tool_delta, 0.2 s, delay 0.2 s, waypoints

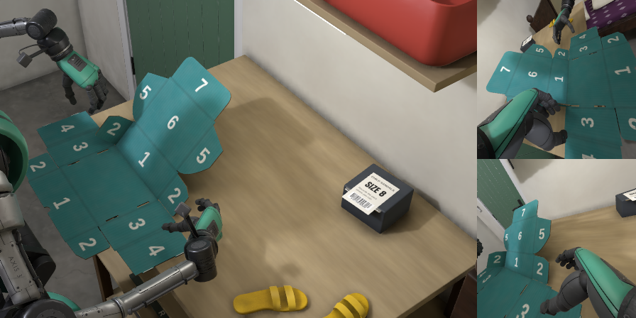R -117 1119 1013, -61 51 61, 71 2 70, 84, tips 15 -3 125, 21 96 126, 4 96 125, -12 97 121, -28 97 106. L -385 1049 1323, -10 99 9, -91 -13 38, 39, tips 15 -20 124, 21 -73 125, 4 -74 125, -12 -74 122, -27 -76 109. Base. Camera 1978, 0 68 73, 100 0 0

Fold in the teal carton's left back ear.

R508565514507515494499t500500501i500499499m500501500r500500500 L504471497495489531501t500500500i500500500m500500500r500499500l500500500 B501500500
